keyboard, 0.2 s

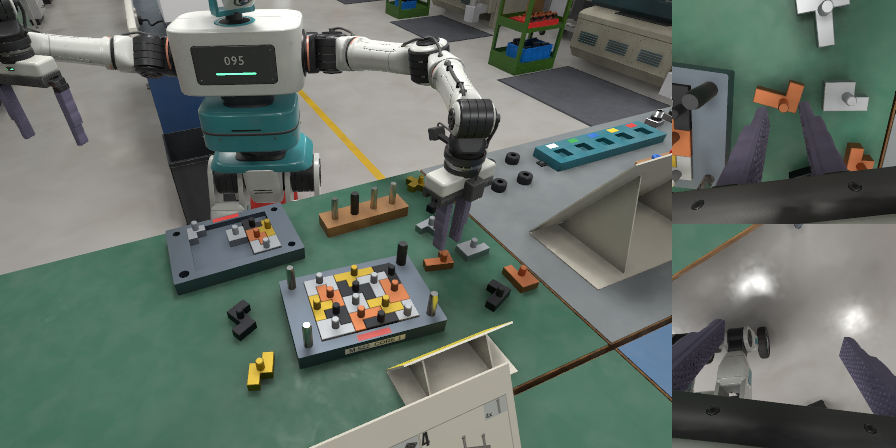R -622 419 841, 0 100 0, -97 -1 24, 128. L 214 559 642, 0 100 1, 84 0 54, 34. Base. Camera 638, -1 63 78, 100 2 0

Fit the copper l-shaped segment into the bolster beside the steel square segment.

L> d1 f10
